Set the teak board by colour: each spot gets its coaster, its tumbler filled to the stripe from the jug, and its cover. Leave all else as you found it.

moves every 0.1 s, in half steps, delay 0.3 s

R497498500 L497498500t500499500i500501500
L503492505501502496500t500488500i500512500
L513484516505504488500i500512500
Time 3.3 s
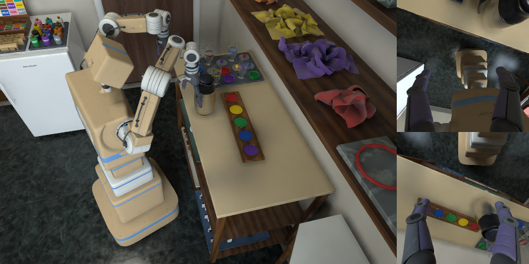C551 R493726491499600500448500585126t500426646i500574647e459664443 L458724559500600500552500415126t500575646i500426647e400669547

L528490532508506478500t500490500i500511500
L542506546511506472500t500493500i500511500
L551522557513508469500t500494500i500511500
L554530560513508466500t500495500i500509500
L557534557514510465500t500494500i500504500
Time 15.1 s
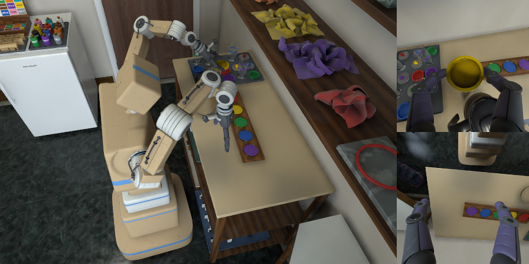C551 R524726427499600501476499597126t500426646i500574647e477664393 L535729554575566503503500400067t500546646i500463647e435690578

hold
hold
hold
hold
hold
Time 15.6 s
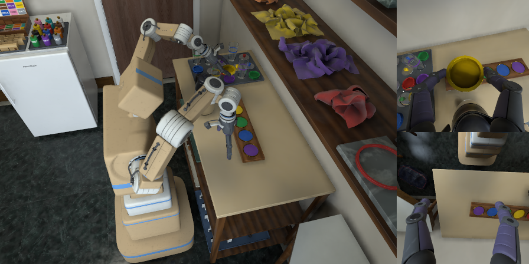C551 R525725421499600500480500598126t500426646i500574647e478665387 L541729547575566500500500400067t500546646i500463647e442690573

hold
L505512485500490500500
L512528471500480500500
L517550459500470500500
L518564457501464498500
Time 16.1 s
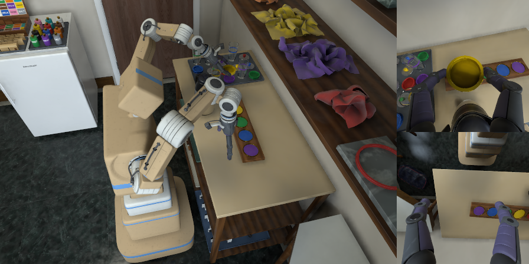C551 R525725421499600500480500598126t500426646i500574647e478665387 L541729547575566500500500400067t500546646i500463647e442690573

L519574456501460498500
L518572457500460500500
L518576457500460500500e591498394
L517578459500460500500e583504382
L512584468500466500500e573524397
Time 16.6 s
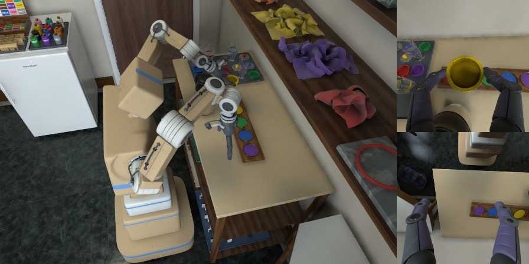C551 R525726421499600500480500598126t500426646i500574647e478665387 L546743539573566520526500403067t500546646i500463647e458687561

L508592478500474500500e565546424
R497498500 L503600490501486498500
L498602496
L496586499
L497558500
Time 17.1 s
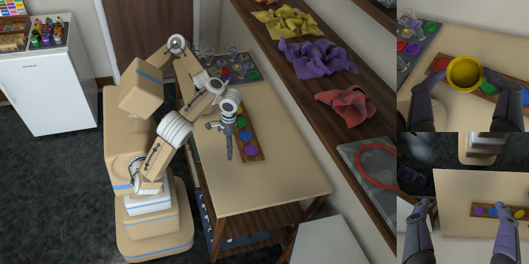C551 R525726420499600500480500598126t500426646i500574647e478665387 L550765531563566541555500416067t500546646i500463647e478691536

L497530500
L497510500
hold
hold
hold
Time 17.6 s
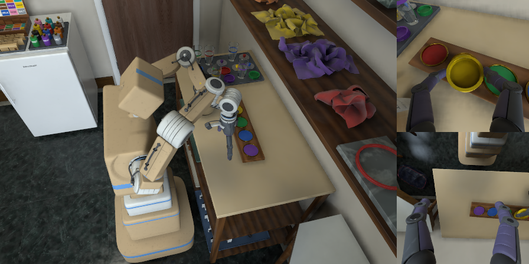C551 R525726421499600500480500598126t500426646i500574647e478665387 L550785530562566543556501417067t500546646i500463647e486703533

L512504510
L524512521499500502500
L532520527
L530522526e508540525
L518524516498500499500
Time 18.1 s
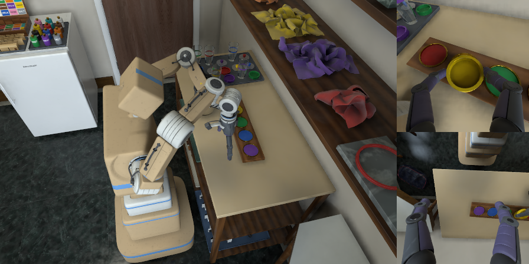C551 R525726421499600500480500598126t500426646i500574647e478665387 L552786532562566543556500417067t500546646i500463647e486704534

L503524505
L498514499
L497504497
hold
hold
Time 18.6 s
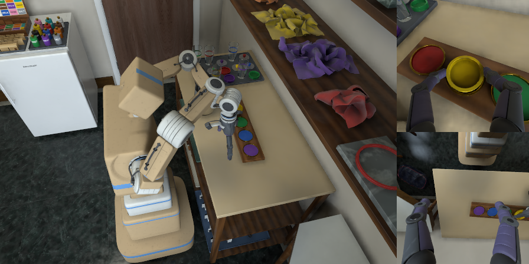C551 R525726421499600500480500598126t500426646i500574647e478665387 L557793536562566542557500418067t500546646i500463647e487711538

L498498499500500500500
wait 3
Lt500487499i500518497
Lt500495500i500508499
Lt500501500i500499500
L497498500t500503500i500497500
Lt500504500i500495500
Lt500507500i500488500
Lt500507500i500489500
Lt500506500i500494500
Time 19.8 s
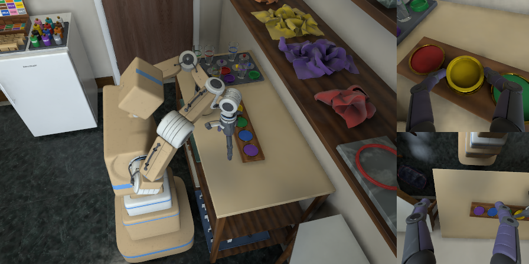C551 R525726421499600500480500598126t500426646i500574647e478665387 L557793536562566543557500418071t500548646i500461647e488711538

L498494499t500499500
L504478501t500495500
L513458506499500502500
L529440522497500503500t500497500e488486524
L543428539496500505500e488488526
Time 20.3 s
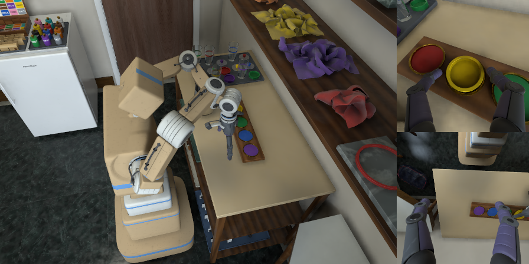C551 R525726421499600500480500598126t500426646i500574647e478665387 L557793536562566542557500418089t500556646i500450647e488711538

L543426558496500505500
L534426571496500505500
L519432582497500503500
L507438590497500503500
L493448594496502505500e473496550
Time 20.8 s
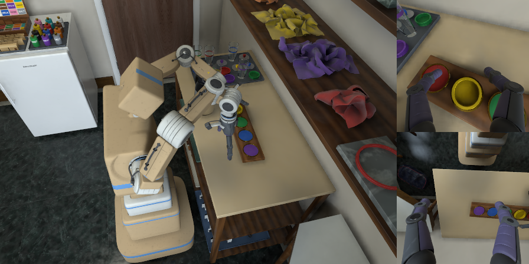C551 R525726421499600500480500598126t500426646i500574647e478665387 L565778544559569541557500418084t500551646i500450647e484706543

L482454601498500506500
L471464599498500506500
L461468598497500503500
L449476593496500505500
L442482590496500505500e452510556
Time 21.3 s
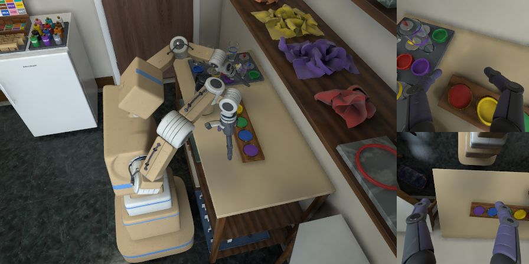C551 R525726421499600500480500598126t500426646i500574647e478665387 L567764567556573538556500417084t500551646i500450647e476702554

L431490583498500506500
L423500574498500506500
L415506559498500506500
L410512544498498506500
L421512527
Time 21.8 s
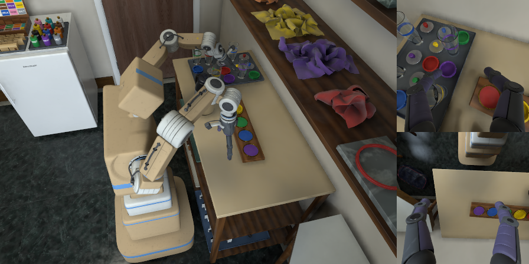C551 R525726421499600500480500598126t500426646i500574647e478665387 L553759592553577536556500417084t500551646i500450647e462702569

L439512513497500503500
L465506501
L486500498
hold
hold
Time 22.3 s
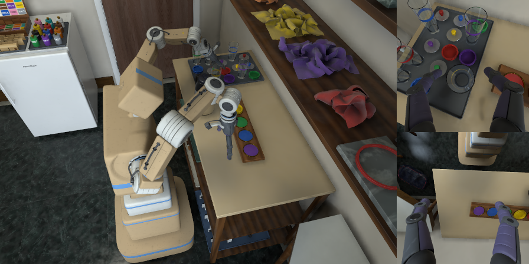C551 R525725421499600500480500598126t500426646i500574647e478665387 L533763602551579534556500417084t500551646i500450647e445706581

hold
L497512497
L497526497
L497536497502498501500
L497540497
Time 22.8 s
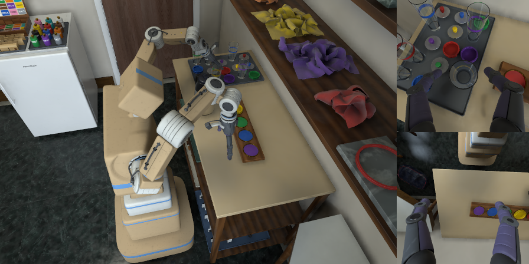C551 R525726421499600500480500598126t500426646i500574647e478665387 L532763602550580534556500417084t500551646i500450647e443706582

L498534496
L495528496
L497512497
hold
hold
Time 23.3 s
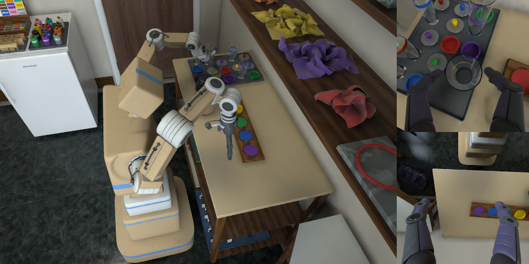C551 R525726421499600500480500598126t500426646i500574647e478665387 L532773602549580535557501418084t500551646i500450647e444710583

hold
hold
L500496497
L501496496
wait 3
Lt500496500i500505500
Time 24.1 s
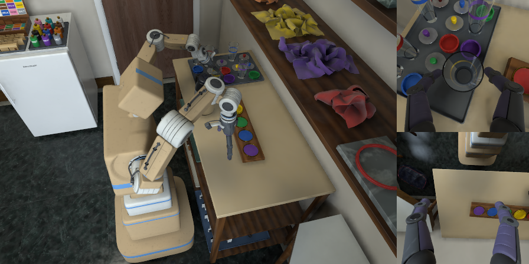C551 R525726421499600500480500598126t500426646i500574647e478665387 L532775602549580535557501418084t500551646i500450647e444711583

hold
Li500505500
Lt500498500i500505500
Lt500498500i500505500
Lt500503500i500505500
Li500505500
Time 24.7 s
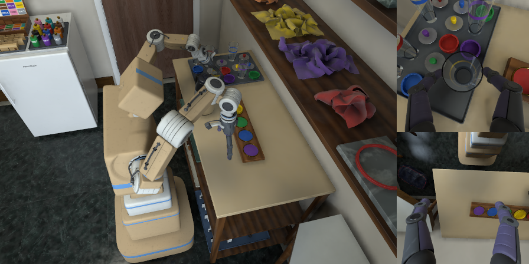C551 R525726421499600500480500598126t500426646i500574647e478665387 L532775602549580535557501418075t500547646i500455647e444711583

Lt500503500i500505500
Li500505500
Lt500497500i500503500
Lt500491500i500510499
Lt500485499i500518496
Lt500483498i500523494
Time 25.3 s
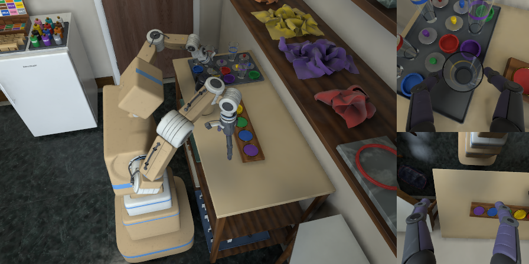C551 R525726421499600500480500598126t500426646i500574647e478665387 L532775602549580535557501418070t500549646i500462647e444711583

hold
L497482497t500481497i500525493
L497458497t500481497
L499430492
L504410483
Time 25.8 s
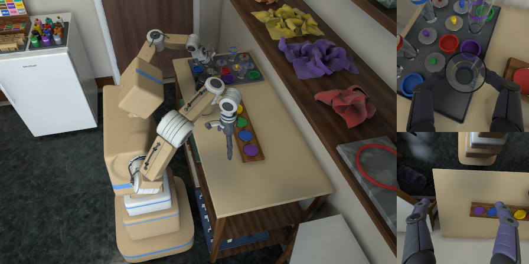C551 R525726421499600500480500598126t500426646i500574647e478665387 L532775602549580535557501418058t500542646i500467646e444711583

L514408459
L523430433e538450462
L533452410
L536470399
L536484397
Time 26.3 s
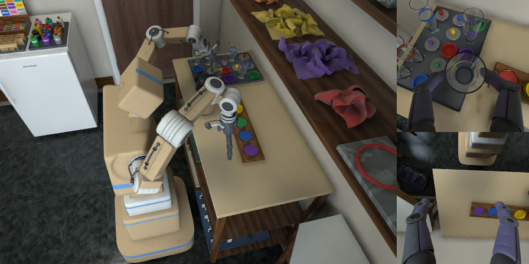C551 R525725421499600500480500598126t500426646i500574647e478665387 L534757597550580534557500418057t500542646i500467646e446704580

L536492397e555468439
L536496394e556470432
L536500394e557480430
L535508398e557496433
L538512398e555494423
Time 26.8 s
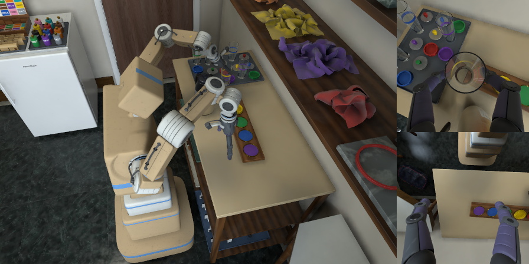C551 R525726421499600500480500598126t500426646i500574647e478664387 L544752572549580535557501418057t500542646i500467646e459694567

L534518402e549494418
L533520407e547502421
L528524418
L520524440
L510518464
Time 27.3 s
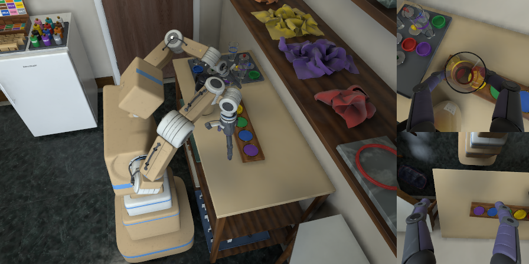C551 R525726421499600500480500598126t500426646i500574647e478665387 L554756546549580535557501418057t500542646i500467646e473691548

L502506486
L498498496
hold
hold
hold
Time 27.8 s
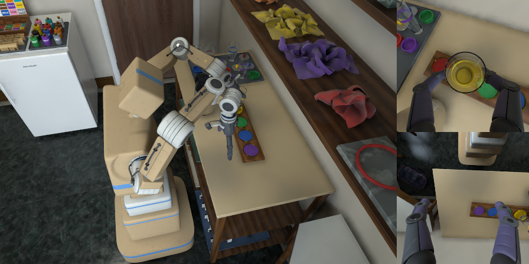C551 R525726421499600500480500598126t500426646i500574647e478664387 L558761535549580535557501418057t500542646i500467646e480693537

hold
hold
L496496502
hold
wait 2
L495510503497500500500
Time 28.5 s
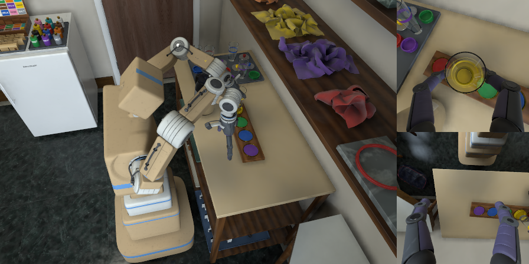C551 R525726421499600500480500598126t500426646i500574647e478664387 L558761535549580535557501418057t500542646i500467646e480693537

L492522506496500499500
L493530508496502499500
L495530503
L496526502498500499500
L497516497
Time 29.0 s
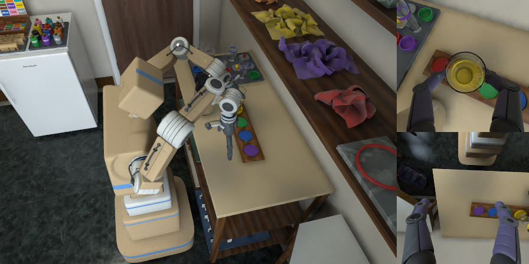C551 R525726421499600500480500598126t500426646i500574647e478664387 L558764536549580533557499418057t500542646i500467646e479694540

L497508497
hold
hold
Lt500486498i500519496
Lt500495500i500507499
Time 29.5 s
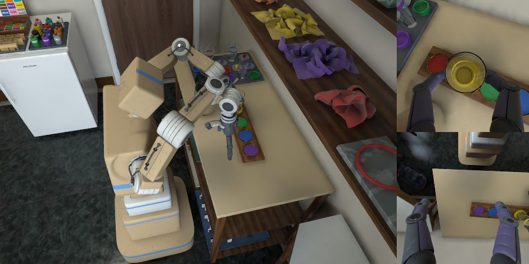C551 R525726421499600500480500598126t500426646i500574647e478664387 L558770536550580532556498417057t500542646i500467646e480698542

Lt500501500i500499500
Lt500503500i500497500
Lt500505500i500495500
Lt500512500i500483500
Lt500508500i500486500
Lt500502500
Lt500497500i500497500
hold
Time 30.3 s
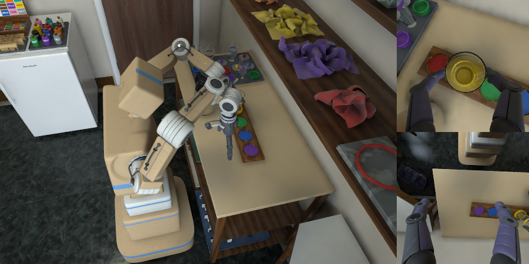C551 R525726421499600500480500598126t500426646i500574647e478665387 L558770536550580532556498417079t500551646i500456647e480698542

L498492499
L498470499
L497446503
L497430529501496498500
L496430557504492495500
L495450585505490494500
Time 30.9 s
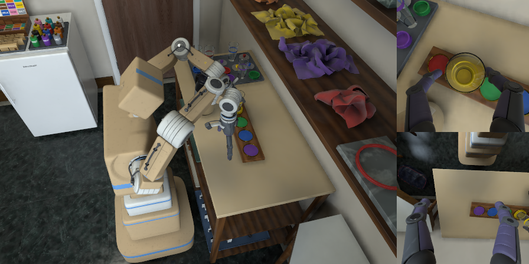C551 R525726421499600500480500598126t500426646i500574647e478665387 L558768536550580532556498418083t500550646i500450646e480697542

L494478605505490494500
L493504613507490495500
L494514611507490495500
L494522608507490492500
L494528605507490492500
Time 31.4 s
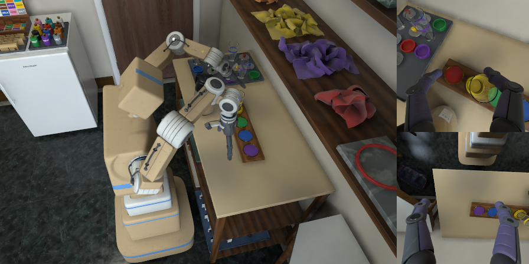C551 R525726421499600500480499598126t500426646i500574647e478665387 L557755553551578537561498421083t500550646i500450646e474692548

L494536603508490494500e491550547
L495544601508490494500e496558544
L495552598507490495500e494556537
L494556593508490494500e497556531
L494564584508490494500e499564528
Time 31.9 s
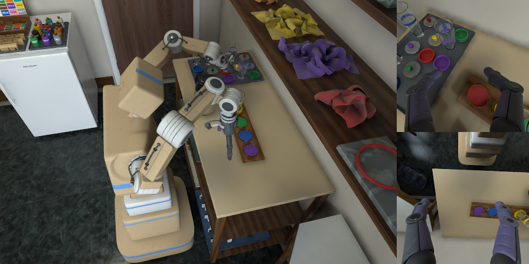C551 R525726421499600500480500598126t500426646i500574647e478665387 L556762582551573546568499427083t500550646i500450646e469700561

L496566573505490494500e506560518
L497560553505492494500
L497546531
L497524513504498498500
L497506500
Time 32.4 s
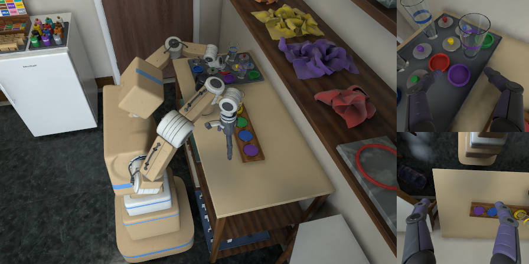C551 R525725421499600500480500598126t500426646i500574647e478665387 L555778606549568554575500433083t500550646i500450646e468715570

hold
hold
hold
hold
hold
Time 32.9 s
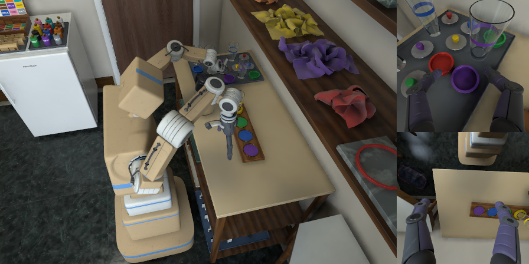C551 R525726421499600500480500598126t500426646i500574647e478665387 L554785610548566557576501435083t500550646i500450646e469719570

hold
L500494494
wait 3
Le504496493
Le509486487
Le515478479
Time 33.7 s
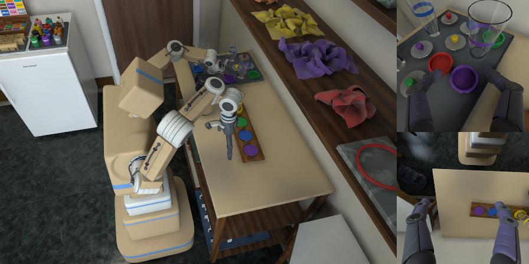C551 R525726421499600500480500598126t500426646i500574647e478665387 L555785610548566557576501435083t500550646i500450646e469719570

Le514478478
Le514480478
Le514482478
hold
hold
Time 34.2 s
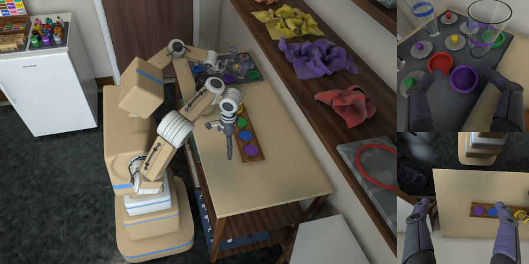C551 R525726421499600500480500598126t500426646i500574647e478665387 L555785610548566557576501435083t500550646i500450646e471715567

hold
L498512499
L500528497e507534504
L500538497500500497500e502542510
L497542497e503542508
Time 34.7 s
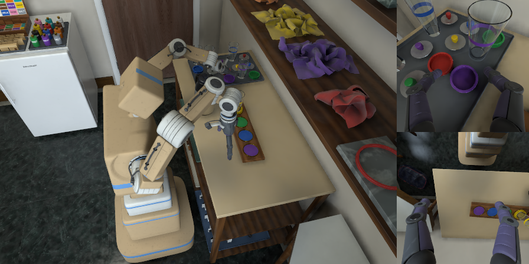C551 R525726421499600500480500598126t500426646i500574647e478665387 L555785610548566557576501435083t500550646i500450646e472712565

L498536496e506536502
L497526497e504530501
L498512499
hold
hold
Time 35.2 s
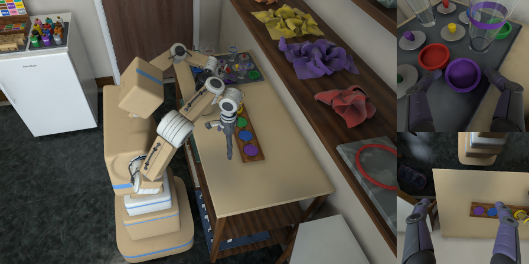C551 R525725421499600500480500598126t500426646i500574647e478665387 L555796610549566557576500435083t500550646i500450646e472720567

hold
Lt500495500i500505500
hold
Li500505500
Li500505500
Lt500499500i500505500
Lt500503500i500505500
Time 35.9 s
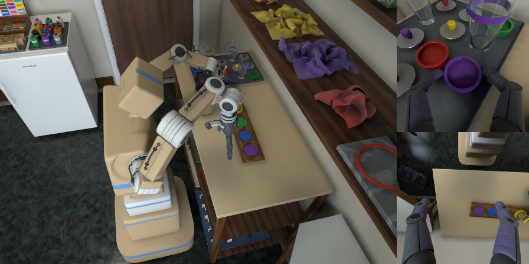C551 R525726421499600500480500598126t500426646i500574647e478665387 L555797610549566557576500435076t500546646i500453646e473722567

Li500501500
Lt500495500i500508500
Lt500488499i500515498
Lt500484499i500521497
L497482497
L497454497t500484498i500522496e489492509
L498422493500504500500e479482519
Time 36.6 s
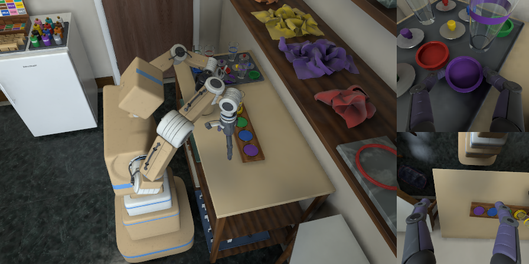C551 R525726421499600500480500598126t500426646i500574647e478665387 L555797610549566557576500435068t500545646i500460647e473722567

L498400487500510500500e472474523
L499392470500516500500e472464518
L500398448502520501500e476456506
L503408426502524501500e483454498
L504424409500524500500e491458492
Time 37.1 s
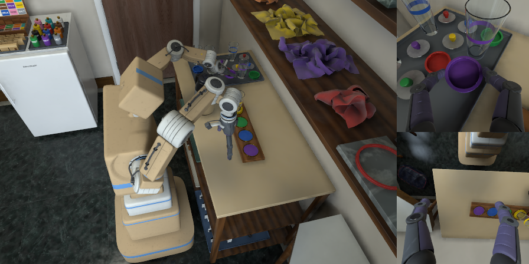C551 R525726421499600500480500598126t500426646i500574647e478665387 L555784608551566555574499432067t500544646i500460646e467717571

L505438399500524500500
L507448393500524500500
L509456389499526502500
L506464389499524502500
L506470389500524500500
